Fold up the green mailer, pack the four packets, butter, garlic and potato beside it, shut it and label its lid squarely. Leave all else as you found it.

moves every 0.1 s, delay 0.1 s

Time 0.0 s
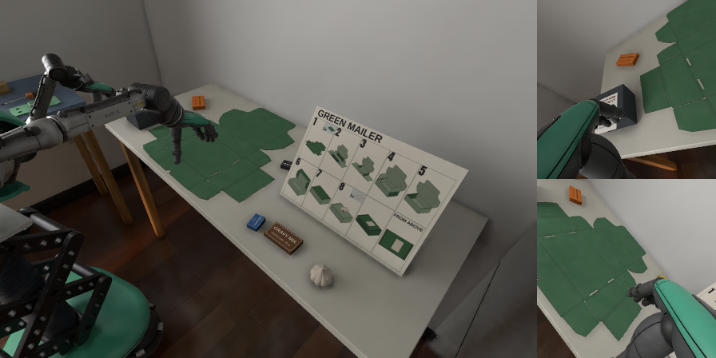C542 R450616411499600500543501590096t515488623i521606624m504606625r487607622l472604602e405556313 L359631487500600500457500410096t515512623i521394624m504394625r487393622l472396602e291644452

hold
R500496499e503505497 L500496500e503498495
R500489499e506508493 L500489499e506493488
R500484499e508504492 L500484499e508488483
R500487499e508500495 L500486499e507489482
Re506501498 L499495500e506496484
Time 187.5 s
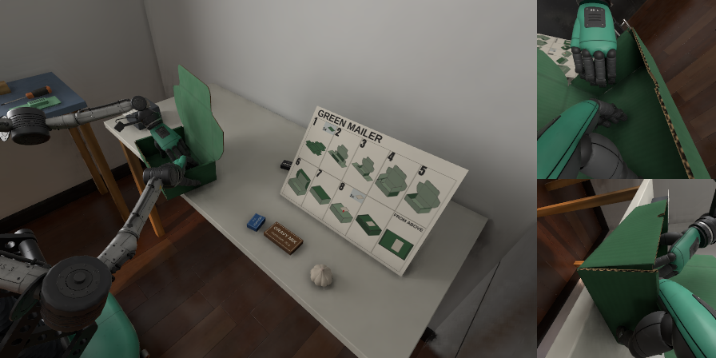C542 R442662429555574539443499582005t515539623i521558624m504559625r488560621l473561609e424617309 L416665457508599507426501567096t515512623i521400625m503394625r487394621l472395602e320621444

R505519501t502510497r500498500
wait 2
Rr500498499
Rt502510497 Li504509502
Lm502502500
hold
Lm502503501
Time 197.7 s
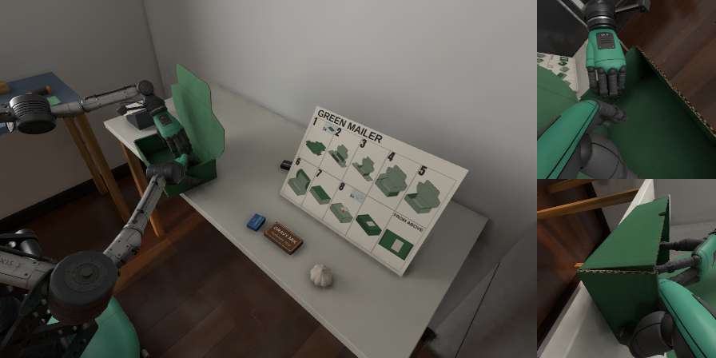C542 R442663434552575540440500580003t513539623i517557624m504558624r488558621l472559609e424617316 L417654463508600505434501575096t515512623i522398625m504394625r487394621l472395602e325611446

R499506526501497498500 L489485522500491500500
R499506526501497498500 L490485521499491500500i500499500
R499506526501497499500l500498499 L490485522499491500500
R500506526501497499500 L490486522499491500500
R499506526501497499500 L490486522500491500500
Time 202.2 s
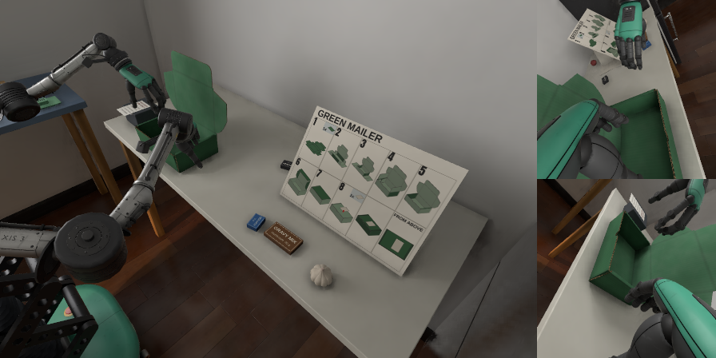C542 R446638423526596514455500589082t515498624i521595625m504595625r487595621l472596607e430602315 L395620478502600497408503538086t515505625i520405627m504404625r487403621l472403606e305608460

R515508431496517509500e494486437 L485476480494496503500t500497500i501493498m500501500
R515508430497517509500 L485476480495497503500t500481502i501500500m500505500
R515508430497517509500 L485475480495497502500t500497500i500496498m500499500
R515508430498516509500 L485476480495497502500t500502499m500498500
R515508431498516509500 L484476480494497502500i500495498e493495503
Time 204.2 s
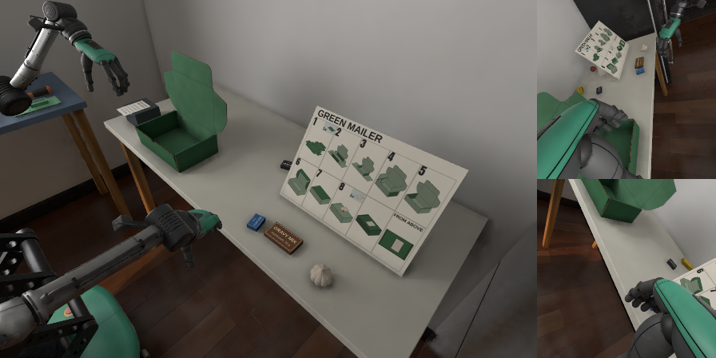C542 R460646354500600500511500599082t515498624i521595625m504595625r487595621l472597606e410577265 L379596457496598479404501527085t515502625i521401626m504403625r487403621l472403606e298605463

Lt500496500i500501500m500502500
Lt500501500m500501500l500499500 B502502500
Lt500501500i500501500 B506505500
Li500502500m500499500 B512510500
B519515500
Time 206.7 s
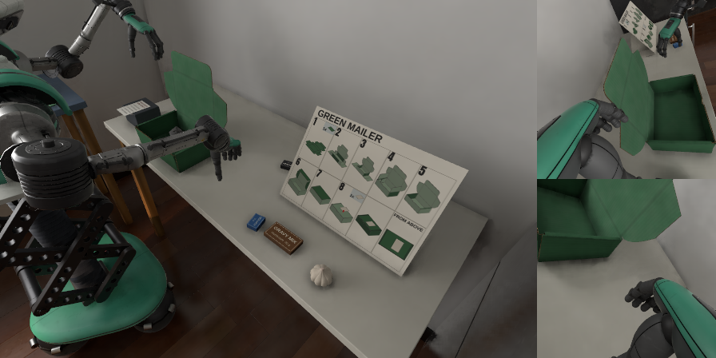C542 R467645427500600500511500599082t515498624i521595625m504595625r487595621l472597606e417577339 L386596530496598480404501527084t515502625i521404625m504404625r487403621l472404607e305605536

R500500501
hold
hold
hold
R515498482500506500500 L515510518500495504500
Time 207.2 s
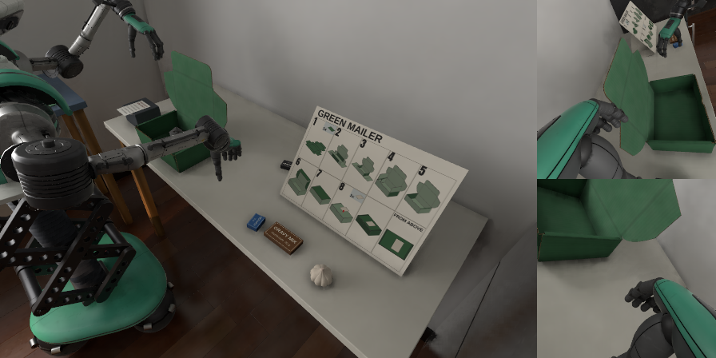C542 R467646427500600500511500599082t515498624i521595625m504595625r487595621l472597606e417577339 L386596531496598479404501527084t515502625i521404625m504404625r487403621l472404607e305605536

R531497465500513500500 L529522537500489508500
R539497456500516500500 L533533542501486507500
R539498456500516500500 L530539539503485503500
R538497456500516500500 L526544537505486499500
R537495457500515500500 L524546535506486497500
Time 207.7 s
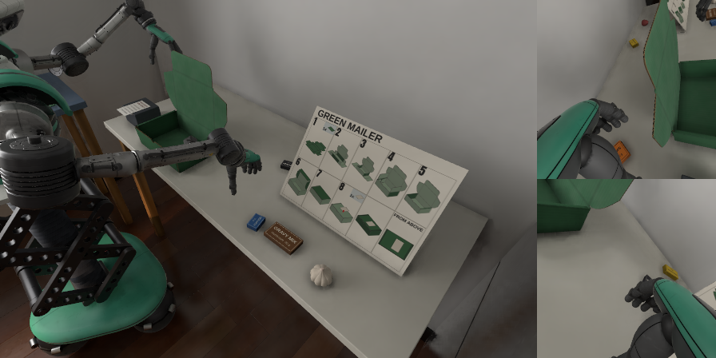C542 R485644407500600500537500593082t515498624i521595625m504595625r487595621l472597606e413573336 L401613550492598480400493504084t515502625i521404625m504404625r487403621l472404607e312603534

R537496457500515500500 L524546535508487496500
R537497458500515499500 L525546534509488496500
R537499458500515499500 L526545534510489497500
R536502459500515500500 L526545533510490498500
R530511465500513500500 L522543528509493499500
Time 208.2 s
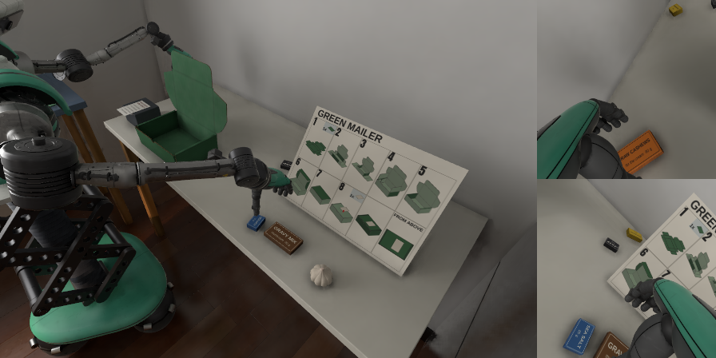C542 R505644384500600501560500580082t515498624i521595625m504595625r487595621l472597606e415576338 L414637569499600493401498483084t515502625i521404625m504403625r487403621l472404607e319607530

R523517474499510500500 L517539521508495499500
R512513486499505499500 L509524512
hold
L500500501
R499499500 L499500500501500500500
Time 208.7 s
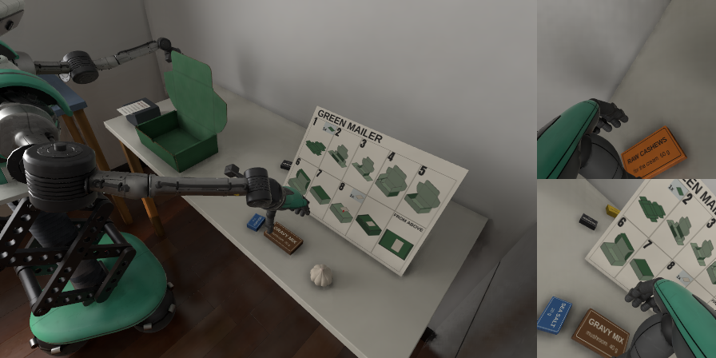C542 R511648378500600500567500574082t515498624i521595625m504595625r487595621l472597606e418579340 L418647575500600500402500479084t515502625i521404625m504403625r487403621l472404607e323607528

hold
L501504500
L502521500
L503539500
L502543500
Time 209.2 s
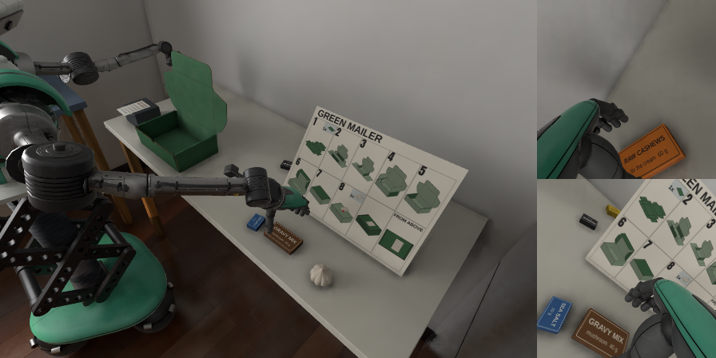C542 R511648377500600500567500574082t515498624i521595625m504595625r487595621l472597606e418579340 L419656575500600500402500479084t515502625i521404625m504403625r487403621l472404607e325609526

L501534500
L500519500
L500507500
hold
Lt500498500i500503500m500503500r500504500l500503501
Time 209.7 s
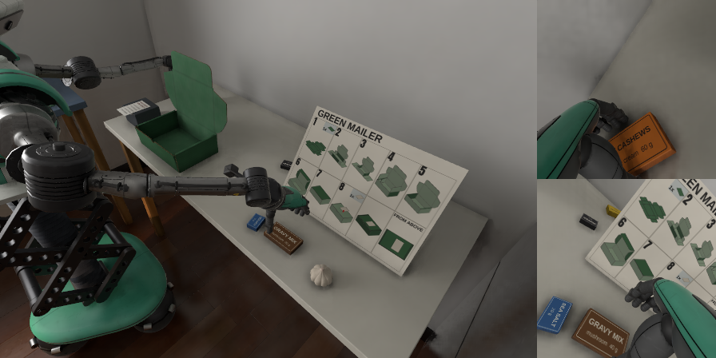C542 R511648377500600500567500574082t515498624i521595625m504595625r487595621l472597606e418579340 L419665575500600500402500479084t515502625i521404625m504404625r487403621l472404607e327611523

Lt500492500i500508500m500509500r500509500l500508503
Lt500489500i500512500m500512500r500513500l500512502
Lt500489500i500512500m500512500r500513500l500512500
Lt500490500i500512500m500512500r500513500l500509499
Lt500490500i500512500m500512500r500510500l500502499
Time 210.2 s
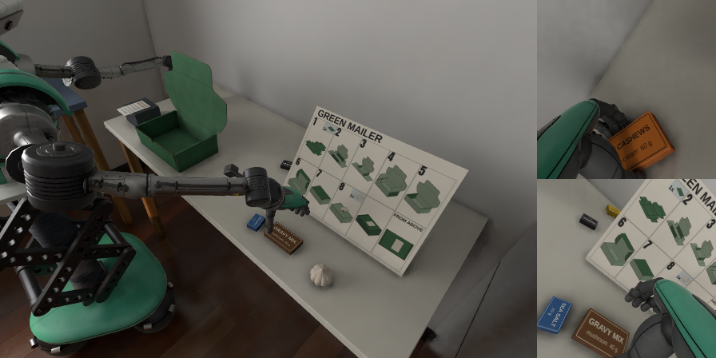C542 R511648377500600500567500574082t515498624i521595625m504595625r487595621l472597606e418579340 L419665575500600500402500479056t515490625i521419626m504418625r487420621l473421609e327611523

Lt500502500i499500500m500506501r501500500l500501500
Lt500494499i500501499m500497500r501500500
Lt500485498i500503499m500497499r500501500
Lt500480498i500508499m500499499r500502500
L500497500t500484499m500502500
L500478500t500482498i500512499m500506500l500503500
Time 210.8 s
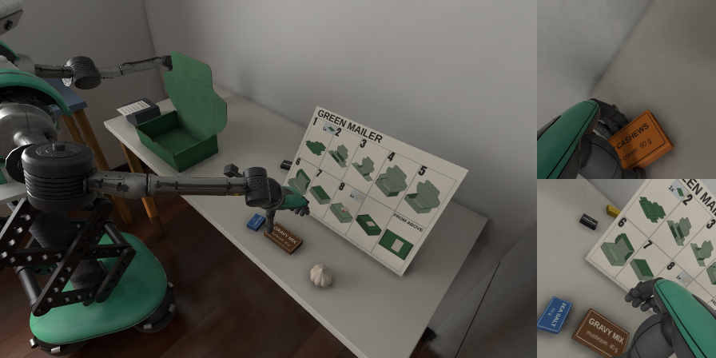C542 R511648377500600500567500574082t515498624i521595625m504595625r487595621l472597606e418579340 L419665575500600500402500479053t516488624i521420625m504419625r488421622l473422609e327611523

L500461500
L500467500
Lr500503499
L500498500
hold
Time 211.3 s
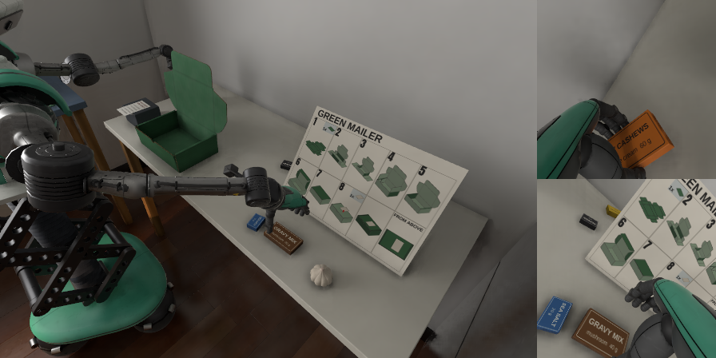C542 R511648377500600500567500574082t515498624i521595625m504595625r487595621l472597606e418579340 L419654575500600500402500479053t516488624i521421625m504420625r488421621l473425609e325609526

hold
hold
L499499500
hold
L499500501
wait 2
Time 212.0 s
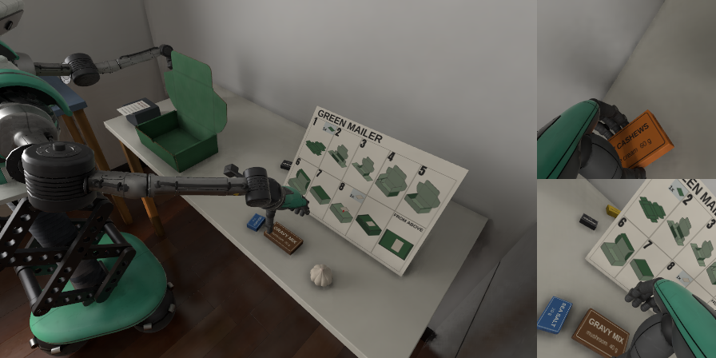C542 R511648377500600500567500574082t515498624i521595625m504595625r487595621l472597606e418579340 L419654575500600500402500479053t516488624i521421625m504421625r488421621l473425609e325609526

hold
L492473498499504497500e486498511
L484446496498509495500t499482498e475494517
L478433492498513495500
L477434487497515496500
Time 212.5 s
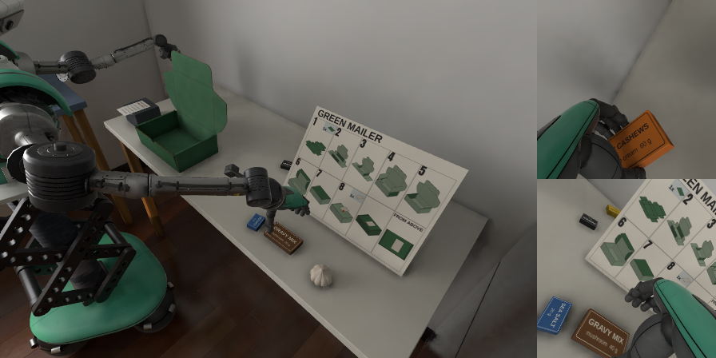C542 R511648378500600500567500574082t515498624i521595625m504595625r487595621l472597606e418579340 L414637573505600499401505489053t515488625i521421625m504421625r488421621l473425609e318607531

L477436481496516497500
L476439476496518498500
L475444468497520500500
L474449462497521503500
L474456453497521504500
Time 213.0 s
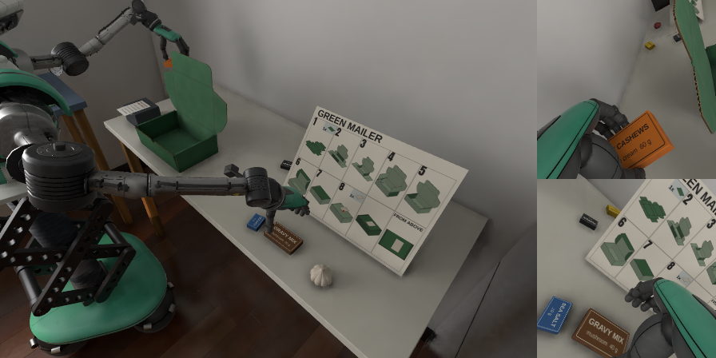C542 R511648378500600500567500574082t515498624i521595625m504595625r487595621l472597606e418579340 L402607559506599492403507521053t515488625i521421625m504421625r488421621l473425609e312600535

L475465446498522506500e499491503
L479478440500523506500
L484490436501522506500e501500500
L491506434502520505500e500505499
L497519436503517504500e502511496
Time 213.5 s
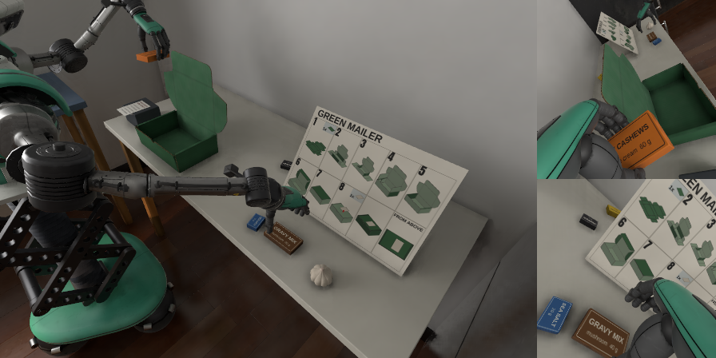C542 R511648377500600500567500574082t515498624i521595625m504595625r487595621l472597606e418579340 L392598528494600494417498556053t515488625i521421625m504421625r488421621l473425609e311600536

L505533442502513502500
L512542448502510500500
L517551457502507497500
L519555465501504496500
L519559474500502496500
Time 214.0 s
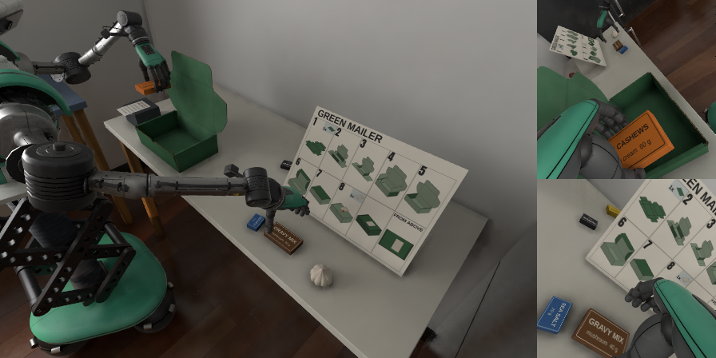C542 R511649377500600500567500574082t515498624i521595625m504595625r487595621l472597606e418579340 L398621504494600500427496568053t515488625i521421625m504421625r488421621l473425609e313613530

L518561480500500495500e496533483
L513559487
L508556493500500497500
L504553497
L500550499
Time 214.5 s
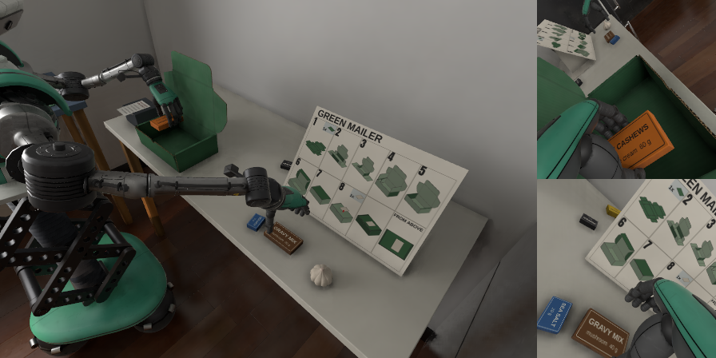C542 R511648377500600500567500574082t515498624i521595625m504595625r487595621l472597606e418579340 L405651497500600500427500569053t515488625i521421625m504421625r488421621l473425609e310627523

L499541500
L499530501
L500516500
hold
hold
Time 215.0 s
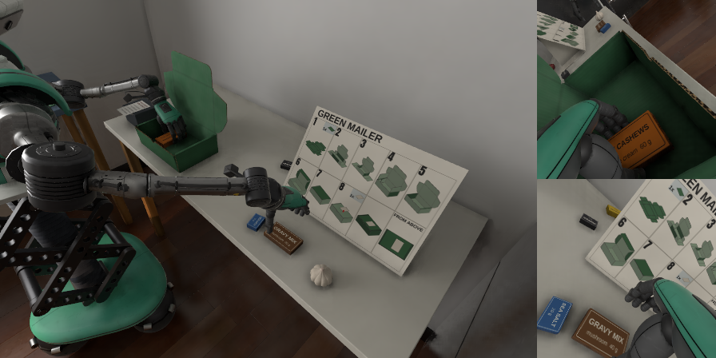C542 R511648377500600500567500574082t515498624i521595625m504595625r487595621l472597606e418579340 L405664497500600500427500569053t515489625i521421625m504421625r488421621l473425609e307631520

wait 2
Lt500486499i499508499m500504499
Lt500495500i500503500m500501500r500501500
Lt500501500i500499500m500499500r500499500l500499500
Lt500501500m500498500r500498500l500498500
Lt500501500i500498500m500498500r500498500l500497500
Lt500502500i500498500m500497500r500497500l500497500
Lt500504500i500495500m500494500r500495500l500494500
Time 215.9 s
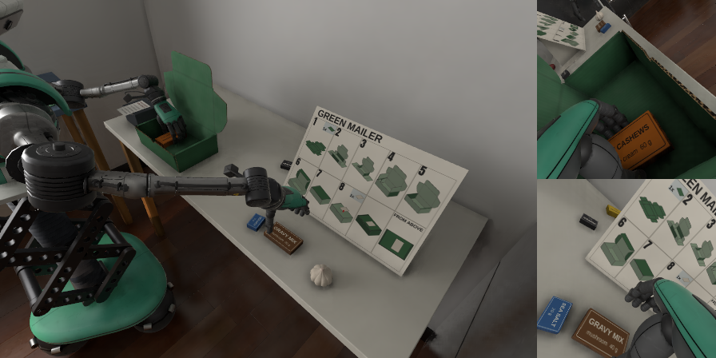C542 R511648377500600500567500574082t515498624i521595625m504595625r487595621l472597606e418579340 L405664497500600500427500569057t515491625i521419625m504419625r487419621l473423609e307631520

Lt500502500i500494500m500494500r500495500l500492500
L500497500t500500499i500497500m500495500l501495501
L500477500t500498500m500497500
L500454500m500499500l500498500
L500442500501500500500m500501500l499497499
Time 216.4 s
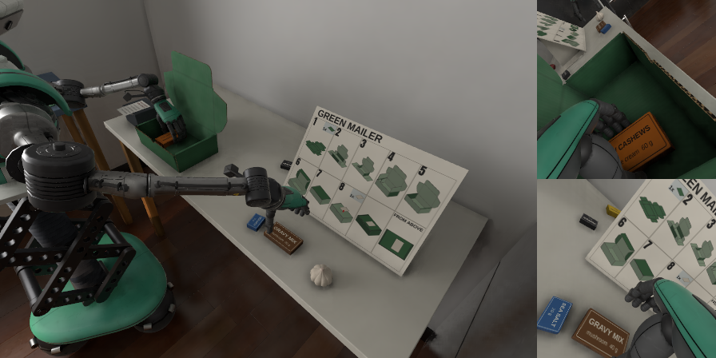C542 R511649377500600500567500574082t515498624i521595625m504595625r487595621l472597606e418579340 L405658497500600500427500569064t515492624i521414625m504412625r487414621l473415610e309628522

L498441503502501502500m500502500
L490444514506504507500
L482448526511508513500
L475454535517514517500e517451517
L470460539521519517500e507440521
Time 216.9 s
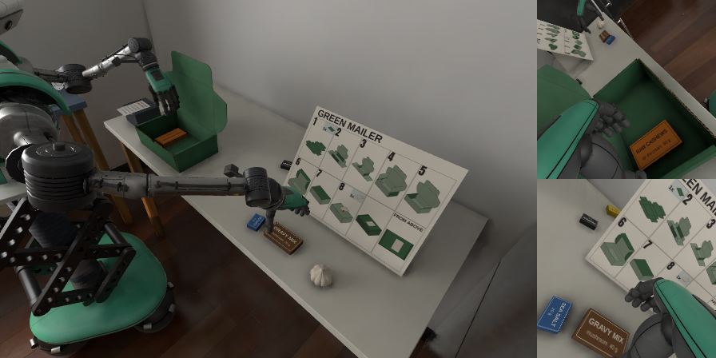C542 R511648377500600500567500574082t515498624i521595625m504595625r487595621l472597606e418579340 L399629505489599512434483573063t515492625i521414625m504414625r487414621l472412609e317610529

L467464540519522511500e488438524
L467465538511520502500e472447523
L474464530494504493500e464472518
L484464521478486487500e462496512
L492467514470476483500
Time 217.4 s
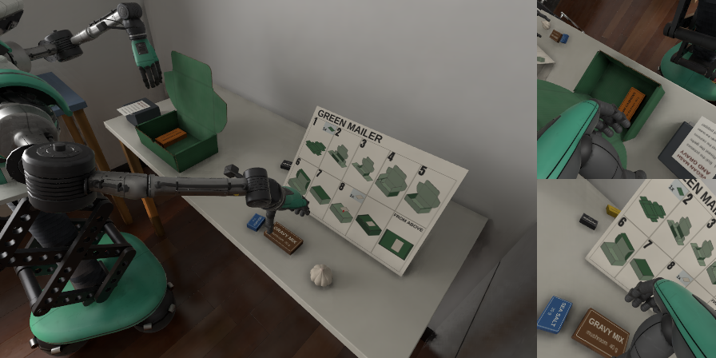C542 R511649377500600500567500574082t515498624i521595625m504595625r487595621l472597606e418579340 L384610523489595528452470583063t515492625i521414625m504414625r487414621l472412609e304591539

L495472510472474483500
L496483506482482489500
hold
hold
hold
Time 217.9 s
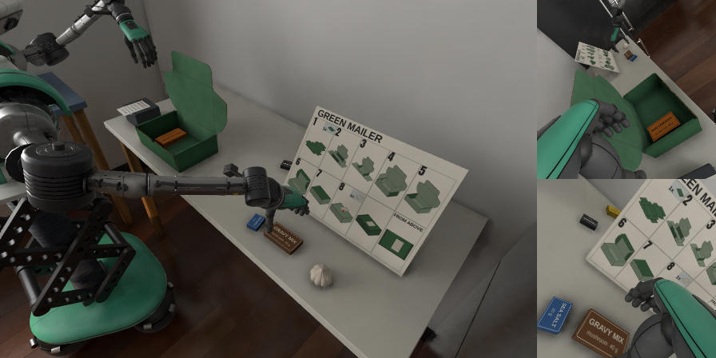C542 R511648377500600500567500574082t515498624i521595625m504595625r487595621l472597606e418579340 L383600525505600495427507569063t515492625i521414625m504414625r487414621l472412609e293595541

hold
hold
hold
L500500500
hold
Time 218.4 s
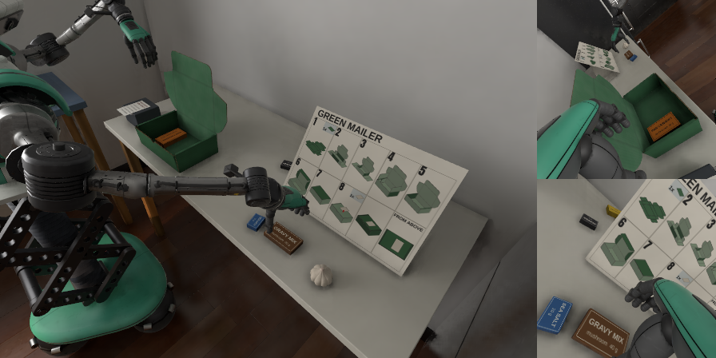C542 R511648377500600500567500574082t515498624i521595625m504595625r487595621l472597606e418579340 L383600525505600495428507569063t515492625i521414625m504414625r487414621l472412609e293595541

hold
R499521500
R497541500
R498545501
R499535500
R499520500
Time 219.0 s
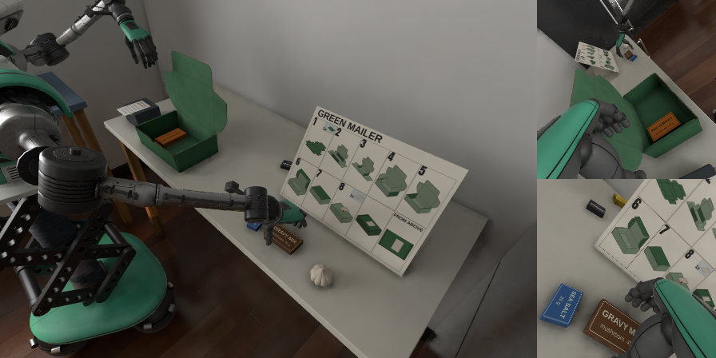C542 R510665378500600500567500574082t515498624i521595625m504595625r487595621l472597606e421584342 L383600525505600495428507569063t515492625i521414625m504414625r487414621l472412609e293595541

L499500500
hold
Rt500504500i500496500m500497500r500497500l500498501
R500500500t500510500i500490500m500492500r500491500l500493503
Rt500513500i500487500m500488500r500487500l500489503
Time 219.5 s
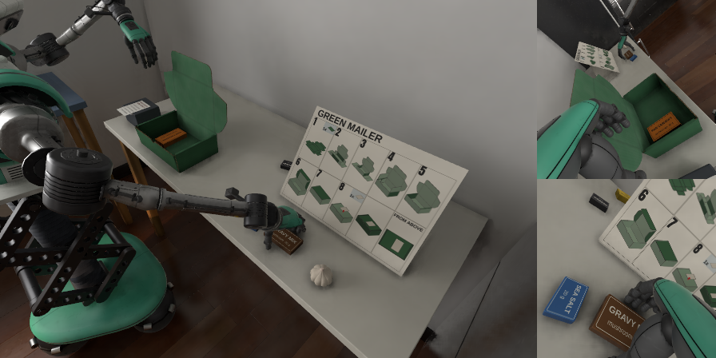C542 R510666378500600500567500574074t515502624i521590625m504592625r487592621l472594607e421584343 L383601525505600495428507569063t515492625i521414626m504414625r487414621l472412609e293595541

Rt500513500i500487500m500488500r500488500l500489502
Rt500512500i500487500m500488500r500488500l500488500
Rt500511500i500490500m500488500r500489500l500490499
Rt500503500i500499500m500501500r501500500l500496500
Rt500511499i500498499m500503499r500499500
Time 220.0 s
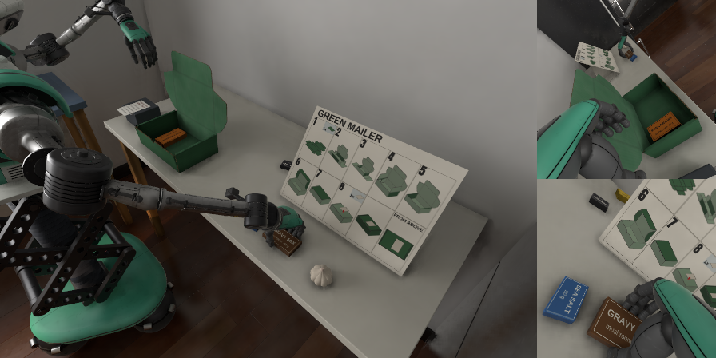C542 R510666378500600500567500574052t516510625i521577626m504578626r487577622l472576609e421584343 L383601525505600495427507569063t515492625i521414626m504414625r487414621l472412609e293595541

Rt500519498i500495499m500501499
Ri500493499m500497499r500498500
Rt500518497i500489499m500494499l500498500
Ri500488499
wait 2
R500496500
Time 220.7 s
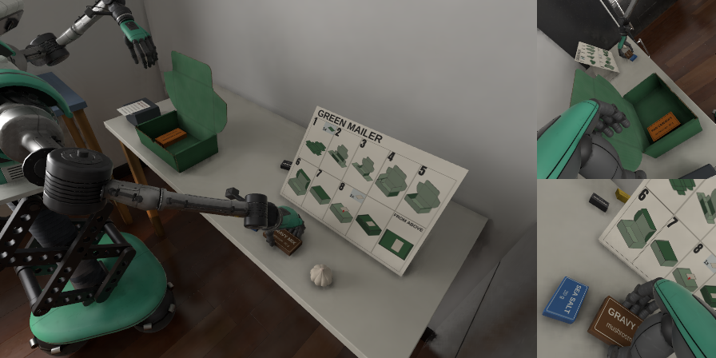C542 R510666378500600500567500574051t516513624i521579625m504579625r487580622l472576610e421584343 L383601525505600495428507569063t515492625i521414626m504414625r487414621l472412609e293595541

R500478500
R500461500
R499468499
R499487500
hold
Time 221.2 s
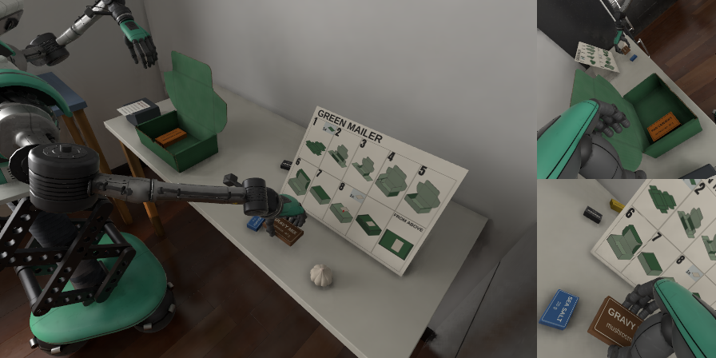C542 R510655377501600500567500574051t516513624i521579625m504579625r487580622l472576610e419580340 L383600525505600495428507569063t515492625i521414625m504414625r487414621l472412609e293595541

hold
hold
hold
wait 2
R500499501
hold
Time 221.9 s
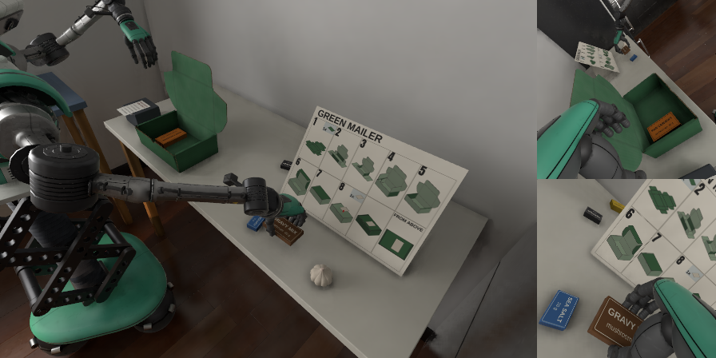C542 R510655378500600500567500574051t516513624i521579625m504579625r487580622l472576610e419580340 L383601525505600495428507569063t515492625i521414625m504414625r487414621l472412609e293595541

hold
hold
R481495521500492500500
R462491543500484500500
R452489553500480500500
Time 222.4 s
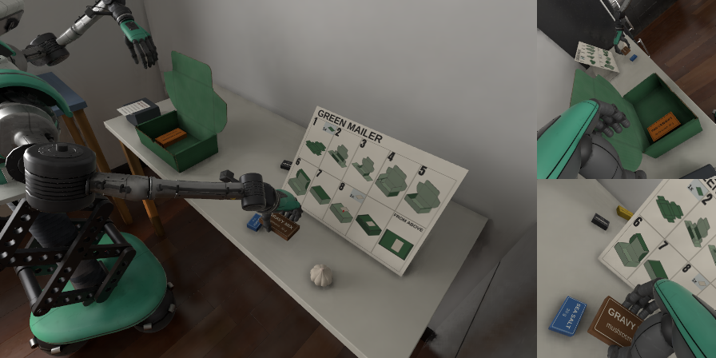C542 R503654386500600500559500581051t516513624i521579625m504579625r487580622l472576610e416577338 L383601525505600495428507569063t515492625i521414625m504414625r487414621l472412609e293595541

R451488553500480500500
R452489553500480501500
R453489553500480501500
R453489553500480500500
R452489553500481500500
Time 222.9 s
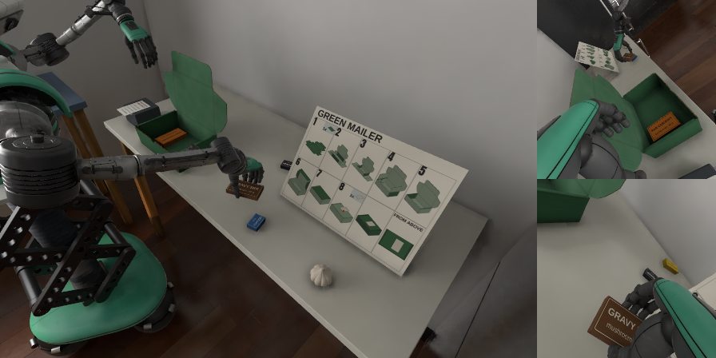C542 R478648414501600500526500597051t516513624i521579625m504579625r487580622l472576610e414574337 L383601525505600495428507569063t515492625i521414625m504414625r487414621l472412609e293595541

R452489553500480501500
R453489553501480501500
R453489553501480501500
R453489553500481500500
R453489553500481500500
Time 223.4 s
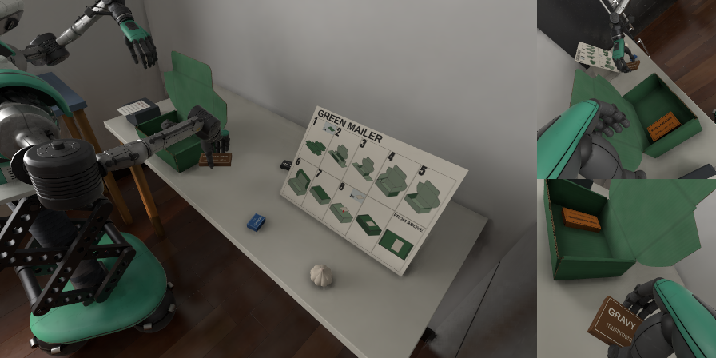C542 R452642442500600500490500600051t516513624i521579625m504579625r487580622l472576610e421582343 L383601525505600495428507569063t515492625i521414626m504414625r487414621l472412609e293595541

R454489553501481501500
R454489553501480501500e524532540
R454489553501480500500e523529548
R453490553500480500500e521527555
R453493553500481500500e517525561
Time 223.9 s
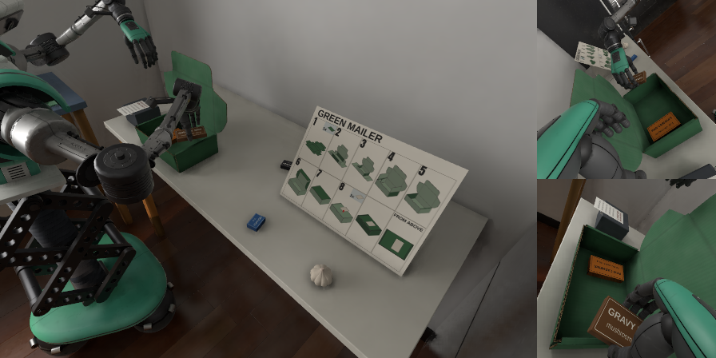C542 R428637469500600500456500590051t516513624i521579625m504579625r487580622l472576610e433598366 L383601525505600495428507569063t515492625i521414626m504414625r487414621l472412609e293595541

R453497553500481500500e511521565
R455502552501481500500
R459514546501483500500
R466527537501486500500t499518498r500497499
R480539523501492500500
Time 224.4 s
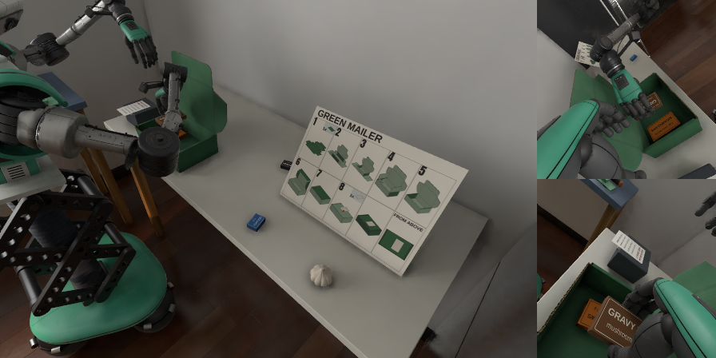C542 R405642494500600500429500571051t515513624i521579625m504579625r487579622l472576610e435608398 L383601525505600495428507569063t515492625i521414626m504414625r487414621l472412609e293595541

R492546510501496500500
R498543502
R500533500
R500518499
hold
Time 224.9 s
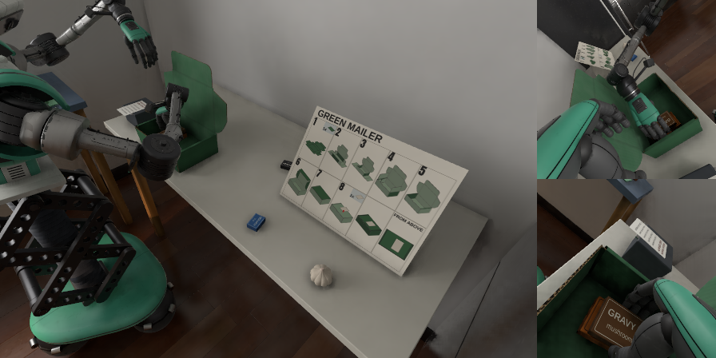C542 R403660497500600500427500568051t515513625i521578625m504579625r487579621l472576610e431616400 L383601525505600495428507569063t515492625i521414625m504414625r487414621l472412609e293595541

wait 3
Rt501514498i499492499m500497500r500498500
Rt500505500i500497500m500499500r500499500
Rt500499500i500501500m500501500r500501500l500501500
Rt500499500m500501500r500501500l500502500
Rt500499500i500502500m500502500r500502500l500503500
Rt500498500i500502500m500503500r500503500l500503500
R500500500t500496500i500504500m500504500r500504500l500504500
Rt500497500i500503500m500504500
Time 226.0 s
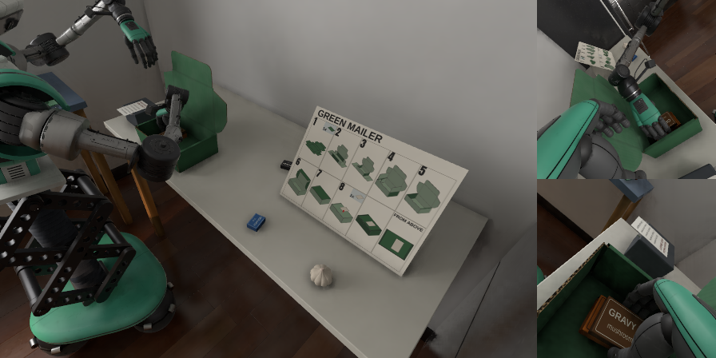C542 R403660497500600501427500568057t514510625i521582626m504582625r487583622l472579610e431616399 L383601525505600495428507569063t515492625i521414625m504414625r487414621l472412609e293595541

R500496501l500501500
R499479500m500502500e505489502
R499460500t500499500i500502500m500503500r500501500l500504500
R500450500m500502500l500506500
R500450496500501500500t501500500i500501500m501500500
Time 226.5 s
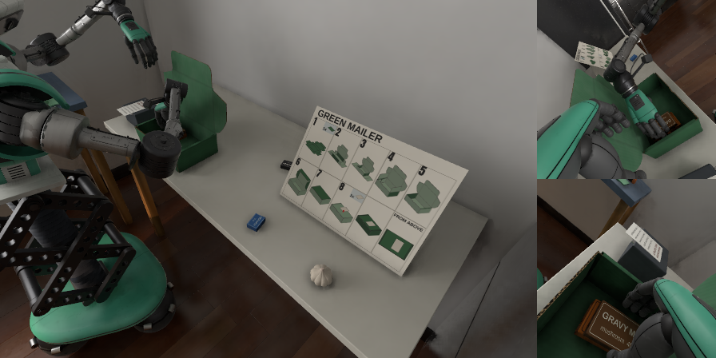C542 R403650497500600501427500568064t514507625i521585626m504587625r487585622l472584610e434610400 L383601525505600495427507569063t515492625i521414625m504414625r487414621l472412609e293595541

R499460480501505502500m500499500l500503500
R499472462502508503500
R500485452503510503500t500501500m500499500
R499494454503510503500
R499499471501507502500
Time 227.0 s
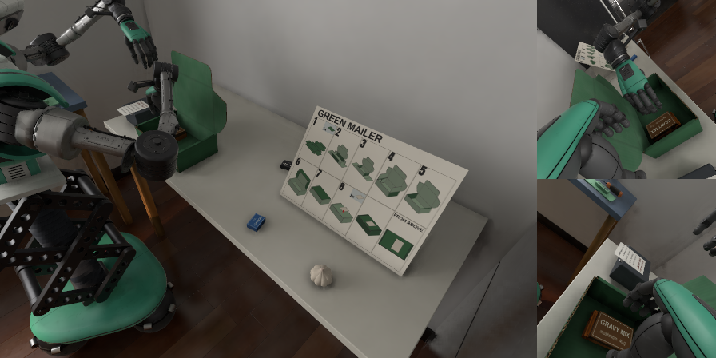C542 R403634482497600505436494577063t515508625i521586626m504586625r487586622l472588609e435604379 L383601525505600495428507569063t515492625i521414625m504414625r487414621l472412609e293595541

R499500490
hold
R500501501
hold
hold
